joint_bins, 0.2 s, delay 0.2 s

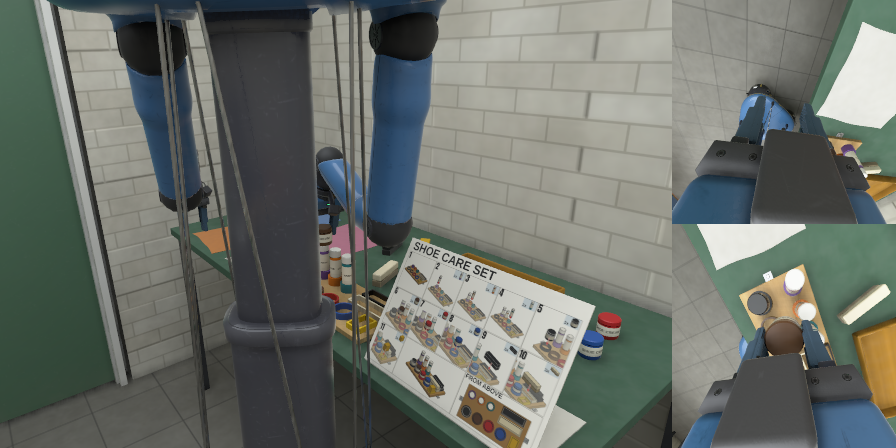R joints -23 3 107 0 -91 -1, 480 -43 198, 29 12 -95, 42 -91 1, 49. L joints 15 24 76 0 -100 23, 564 347 182, 0 0 -100, 62 -78 0, 51. Torso joints 837. Base. Camera -823 -110 680, 94 2 -33, 1 -100 -3

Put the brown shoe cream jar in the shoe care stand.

122 125 119 127 139 129 107 128 128 128 128 128 128 138 128 128 128 128
